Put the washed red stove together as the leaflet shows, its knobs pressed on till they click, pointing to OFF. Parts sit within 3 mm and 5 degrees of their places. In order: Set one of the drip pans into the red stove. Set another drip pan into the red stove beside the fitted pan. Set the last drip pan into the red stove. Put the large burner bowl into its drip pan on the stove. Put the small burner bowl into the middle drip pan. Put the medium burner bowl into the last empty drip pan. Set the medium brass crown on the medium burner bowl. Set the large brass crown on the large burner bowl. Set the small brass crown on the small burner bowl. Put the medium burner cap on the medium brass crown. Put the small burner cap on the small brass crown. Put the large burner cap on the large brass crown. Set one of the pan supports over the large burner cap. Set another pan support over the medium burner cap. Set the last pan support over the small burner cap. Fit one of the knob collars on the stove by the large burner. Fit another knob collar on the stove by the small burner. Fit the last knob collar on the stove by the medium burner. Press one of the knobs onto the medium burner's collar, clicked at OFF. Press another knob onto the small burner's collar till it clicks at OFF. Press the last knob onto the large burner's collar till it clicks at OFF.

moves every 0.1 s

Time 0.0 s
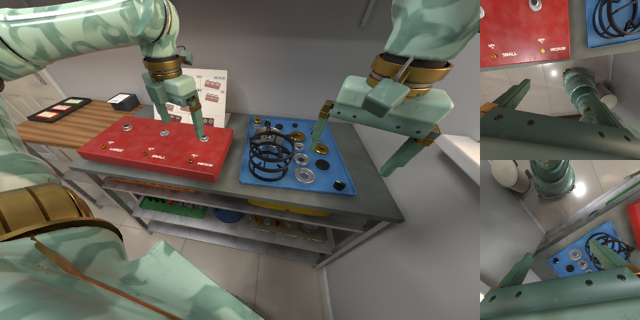C545 R552550298501600500415501552110e599496244 L466557337501600500585500448110e399514312 E531545

R500500499500500500460
R500503502500503500460
R501507507500508500460 L500499499
R501509510500513500460
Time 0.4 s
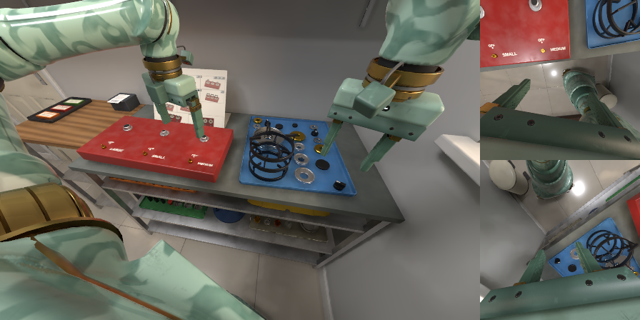C545 R552552300500600499419501559044e599496245 L466557337501600500585500448110e399514312 E531545

R501509509500517500461
R501508507500519500500
R501507506500519500500
R501507506500518500500
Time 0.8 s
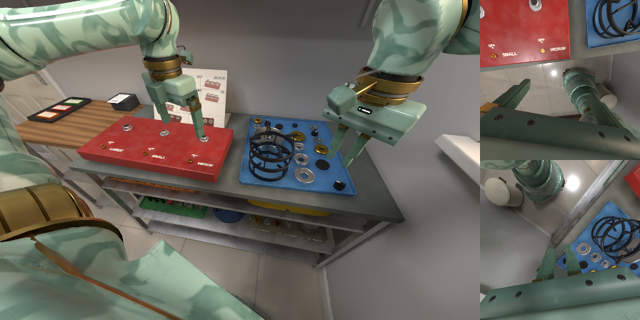C545 R553555304500600499438501578019e598499247 L466557337501600500585500448110e399513312 E531545

R501507507501518500500
R501507507501519500500
R501507506500519500500
R501508506500519500500
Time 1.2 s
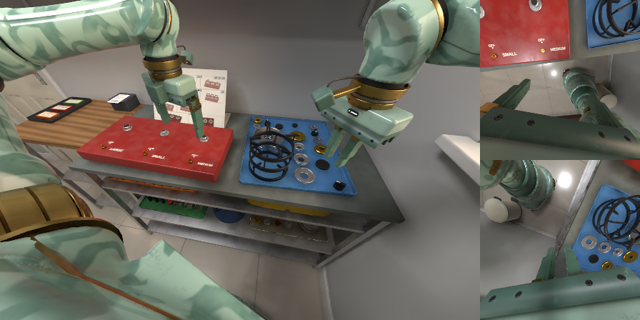C545 R553559307500600499462501592019e598501249 L466557337501600500585500448110e399513312 E531545

R501508507500518500500
R501507507500518500500
R501507506500518500500
R501507506500519500500
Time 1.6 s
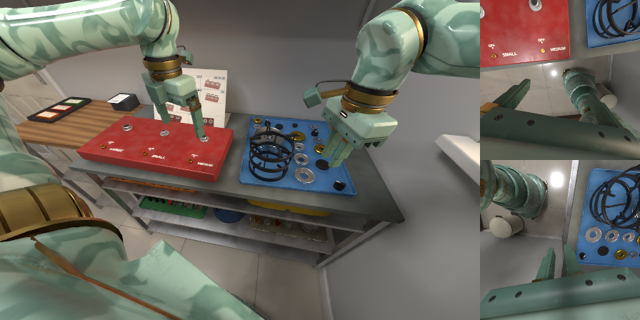C545 R553562310500600499488501599019e597504251 L466557337501600500585500448110e399513312 E531545

R501507507501519500500
R501507507501518500500
R501507506500518500500
R501507506500518500500
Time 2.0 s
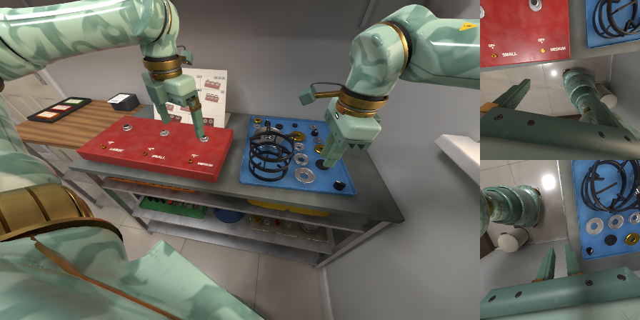C545 R554565313500600499516501599019e596506253 L466557337501600500585500448110e399513312 E531545

R501507506500518500500
R501507507500519500500
R501507507500518500500
R501507507501518500500
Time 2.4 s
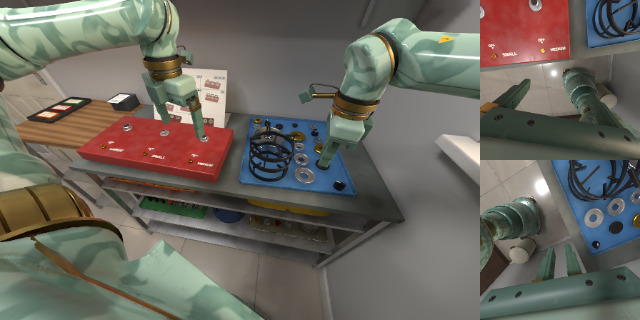C545 R554569316500600499542501591019e595509255 L466557337501600500585500448110e399513312 E531545

R501507506501518500500
R501507506500519500500
R501507507500519500500
R501507507500518500500
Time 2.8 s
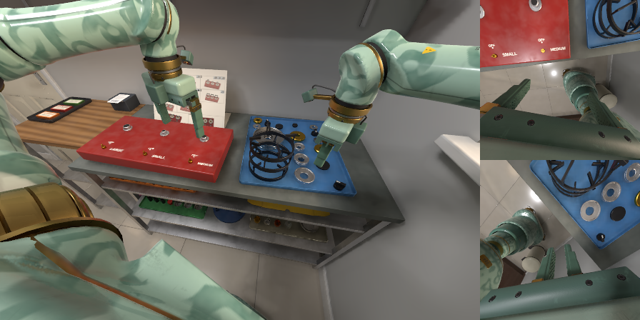C545 R555572319500600500565500576019e594511257 L466557337501600500585500448110e399513312 E531545

R502507507500518500500
R502509507500516500500
R501510509500513500500
R501508508501508500500
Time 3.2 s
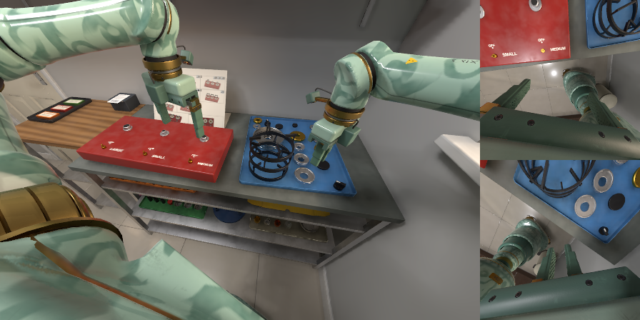C545 R556576322500600499580501560019e592514259 L466557337501600500585500448110e399513312 E531545

hold
R500500500500501500500
hold
hold
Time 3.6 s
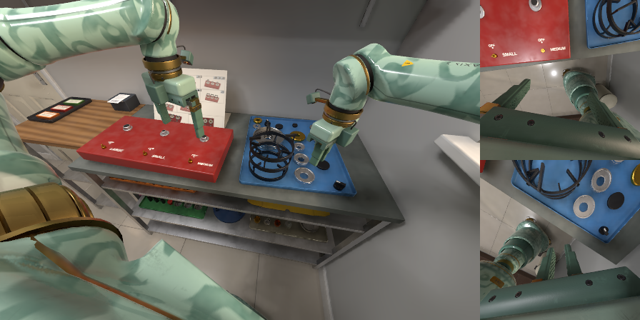C545 R556576323500600500581500558019e592515260 L466557337501600500585500448110e399513312 E531545

B501500501
B503501503
B506501505
B509501508
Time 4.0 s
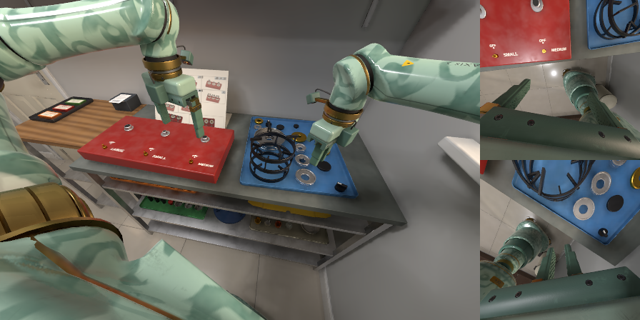C545 R556576323500600500581500558019e592515259 L466557337501600500585500448110e399514312 E531545

B512502511
B514503514
B517503515
B520504518
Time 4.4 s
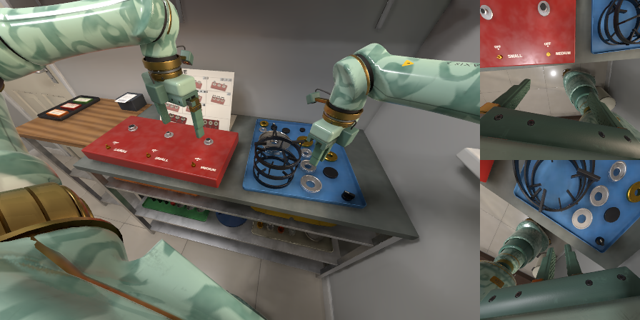C545 R556576323500600500581500558019e592515260 L466557337501600500585500448110e399514312 E531545

B521504520
B523505522
B525505523
B526505524
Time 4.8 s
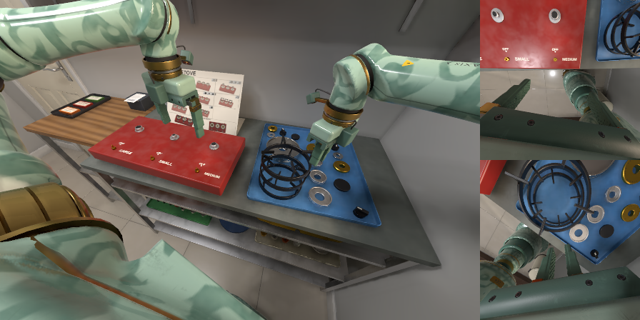C545 R556576323500600500581500558019e592515258 L466557337501600500585500448110e399514311 E531545

B527505525
B528505525
B528506526
B528506526
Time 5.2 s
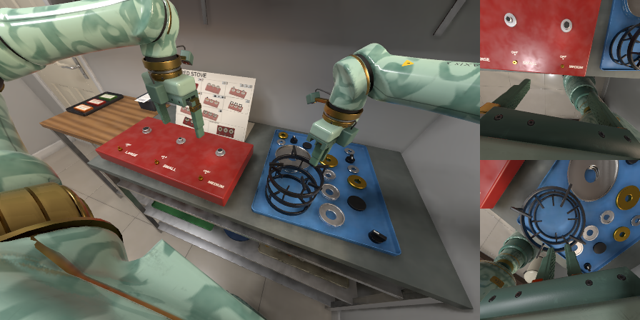C545 R556576323500600500581500558019e591515258 L466557337501600500585500448110e399513311 E531545

B528505526
B528505526
B526505524
B525505523
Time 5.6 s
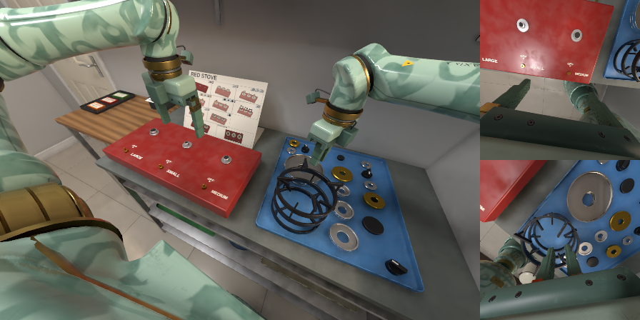C545 R556576323500600500581500558019e591515258 L466557337501600500585500448110e399513311 E531545

B523505521
B521504520
B519503518
B517503516
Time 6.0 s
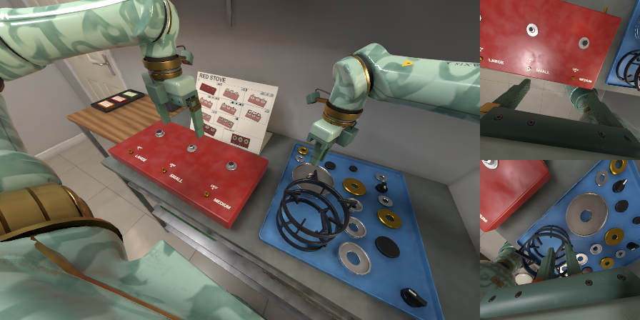C545 R556576323500600500581500558019e591515258 L466557337501600500585500448110e399513311 E531545

B514503513
B512502510
B509502508
B506501506
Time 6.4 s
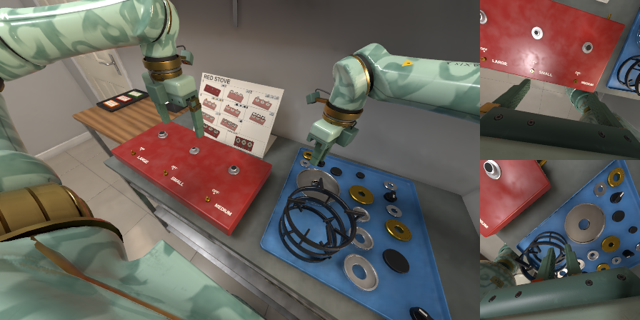C545 R556576323500600500581500558019e591515259 L466557337501600500585500448110e399513311 E531545

hold
hold
hold
hold
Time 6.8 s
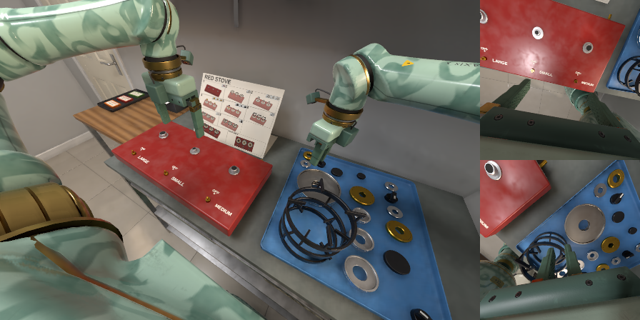C545 R556576323500600500581500558019e592515260 L466557337501600500585500448110e399514312 E531545

hold
R501509502500503500500
R503518504500507500500
R504527507500512500500
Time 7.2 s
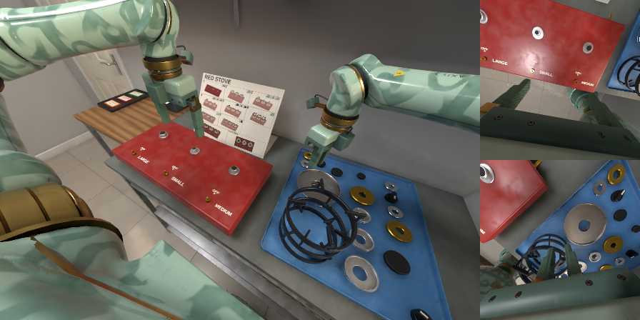C545 R556581324500600500585501553019e591518261 L466557337501600500585500448110e399514312 E531545

R505531508500516500500
R505533508500518500500
R504533508500518500500
R504534507501518499500
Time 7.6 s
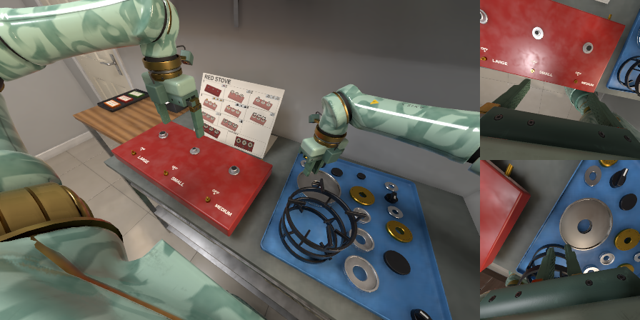C545 R558596328500600499596501529019e590527263 L466557337501600500585500448110e399513312 E531545

R503533505501517499500
R502528503501512500500
R502520502500507500500
R501511501
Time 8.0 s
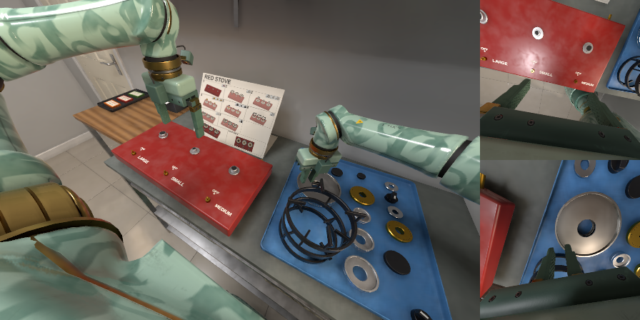C545 R559607329500600499599500513019e588535265 L466557337501600500585500448110e399513312 E531545

hold
R500499500501500500500
R500499499
hold
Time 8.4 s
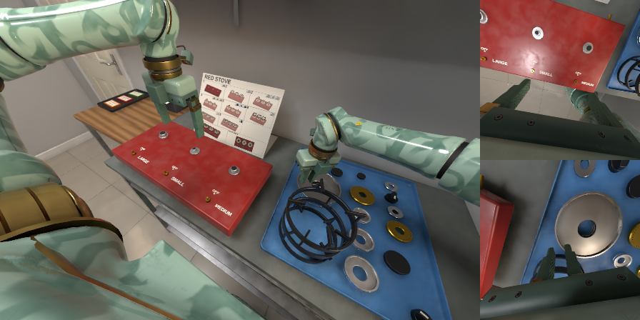C545 R559607329500600500599500513019e589535265 L466557337501600500585500448110e399513312 E531545

R499500500
R497504503
R496510505
R496518506
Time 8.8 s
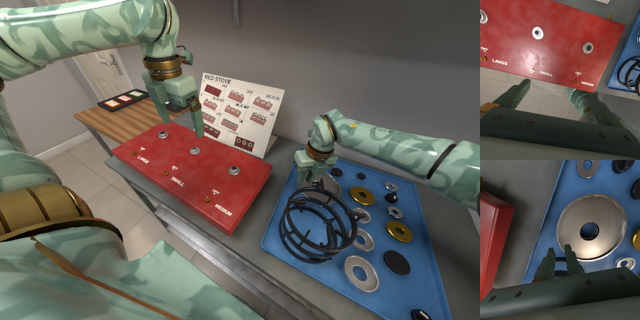C545 R558610331500600500599500513019e587537266 L466557337501600500585500448110e399513312 E531545

R496524505
R498523502
R499519500
R500514500
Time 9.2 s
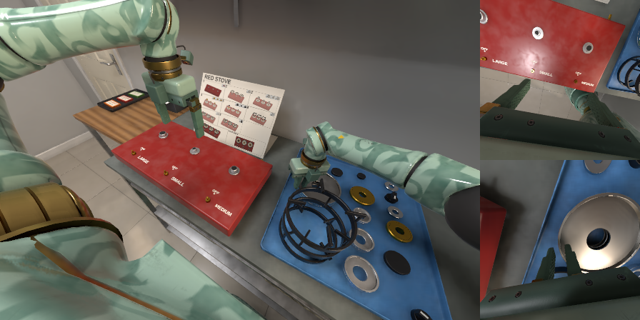C545 R557619332500600500599500513019e583543267 L466557337501600500585500448110e399513312 E531545

R500509500
R500504499
R500501499
hold
hold
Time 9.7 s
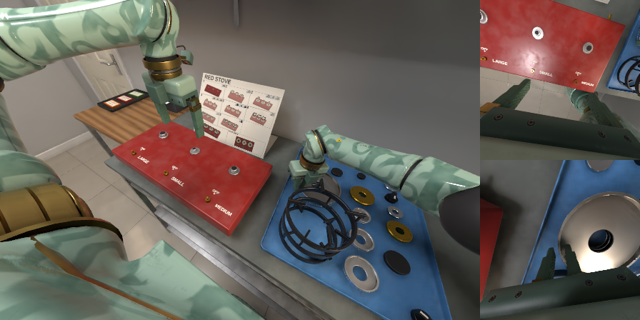C545 R557621332500600500599500513019e582545267 L466557337501600500585500448110e399513312 E531545

R500500500500500500480
hold
hold
hold
R500496499
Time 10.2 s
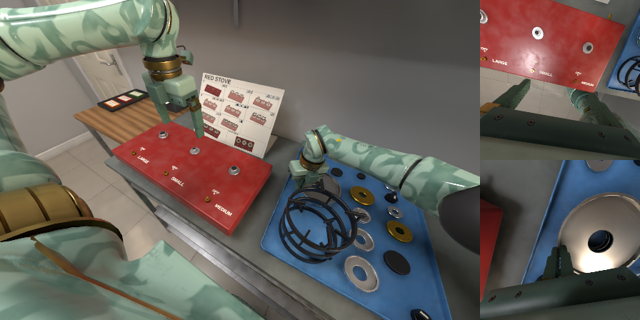C545 R557621332500600500599500513004e582545267 L466557337501600500585500448110e399514312 E531545

R500488499
R500477500500498500500
R499468499500495500500
R499463498500491500500
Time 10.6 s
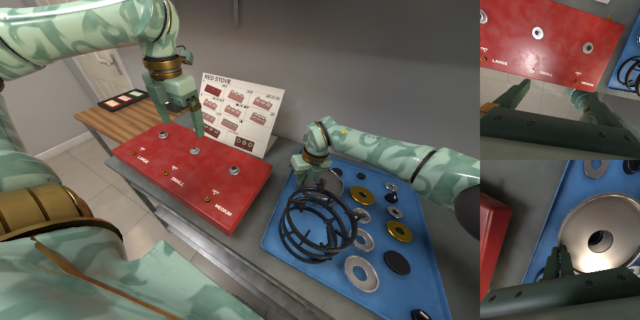C545 R557612332500600500599500516004e584539267 L466557337501600500585500448110e399513312 E531545

R498464496500486500500
R497466494500483500500
R497467492500482499500
R496467490499482499500
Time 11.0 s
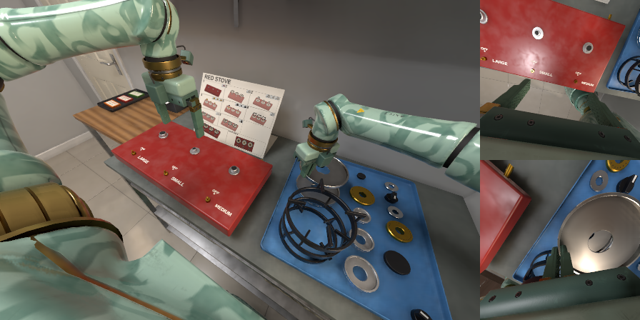C545 R556598330500600500592500539004e587529265 L466557337501600500585500448110e399513312 E531545

R496468490499482500500
R496468489500482500500
R495469487500483500500
R494473486500486500500
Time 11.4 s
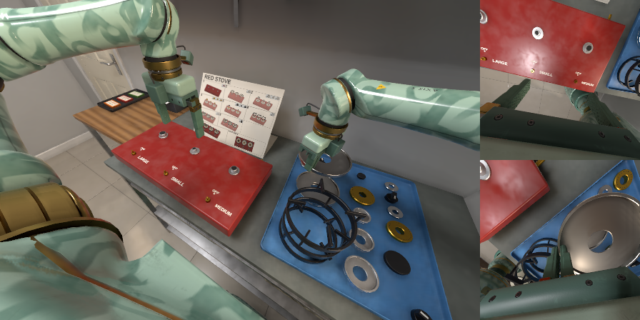C545 R554585325500600500579500561004e590520262 L466557337501600500585500448110e399513312 E531545

R494481486500491500500
R495489489500496500500
hold
R499498498
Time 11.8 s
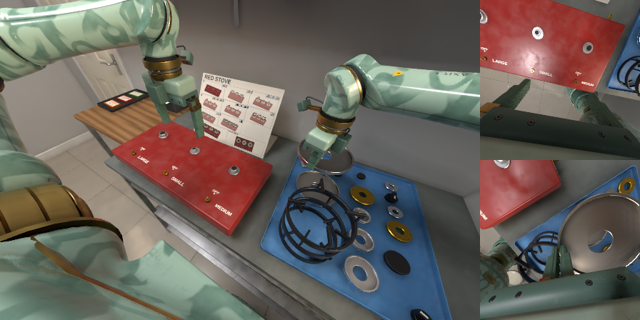C545 R552579321500600500573500568004e592516260 L466557337501600500585500448110e399514312 E531545

hold
hold
hold
hold
B500502501
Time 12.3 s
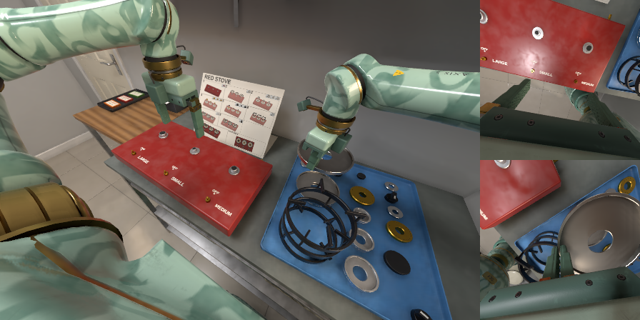C545 R552579321500600500573500568004e592516260 L466557337501600500585500448110e399513312 E531545

B500507502
B500512503
R498500501500499499500 B499516505
B499521507
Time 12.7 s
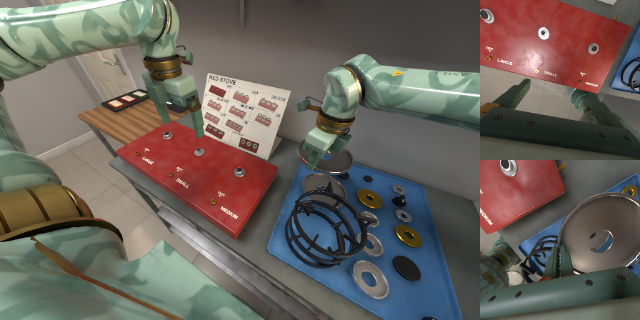C545 R552579321500600500573500568004e591516260 L466557337501600500585500448110e399513312 E531545

B499526508
B499530508
B498533510
B498538511
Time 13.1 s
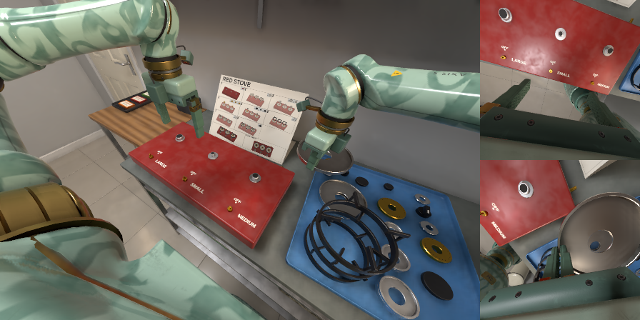C545 R552580321500600500573500568004e593516259 L466557337501600500585500448110e401513311 E531545

B498540512
B498544513
B498547515
B498549515
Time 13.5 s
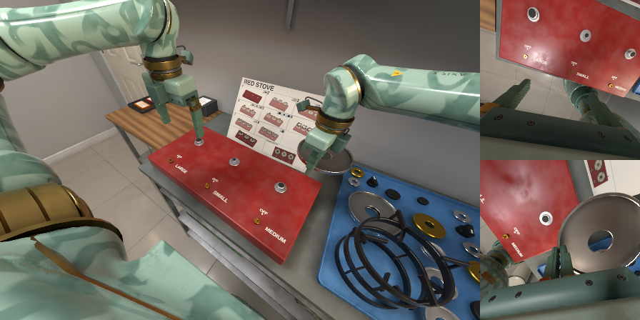C545 R552580321500600500573500568004e594516258 L466557337501600500585500448110e401513311 E531545

B497551515
B497552516
B497554516
B498554516
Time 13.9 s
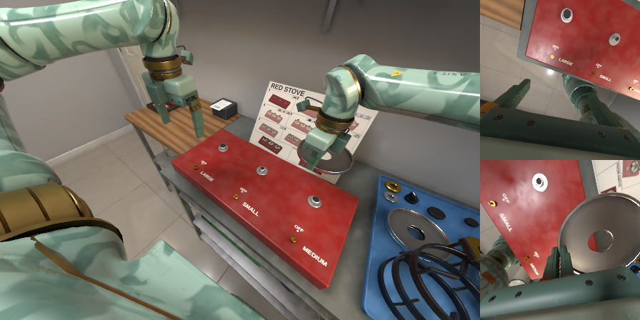C545 R552580321500600500573500568004e594516258 L466557337501600500585500448110e402514311 E531545

B497555517
B497554517
B497554516
B498554516
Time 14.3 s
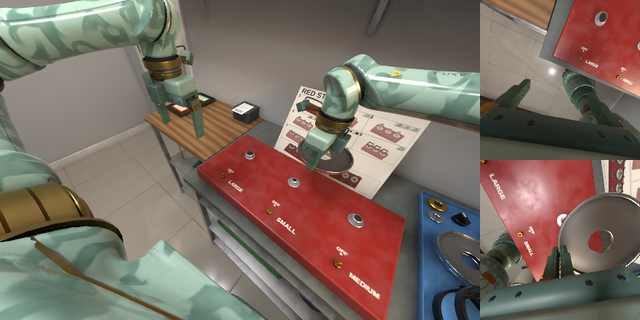C545 R552579321500600500573500568004e591516260 L466557337501600500585500448110e399514312 E531545

B498552516
B498549515
B497547514
B497544513
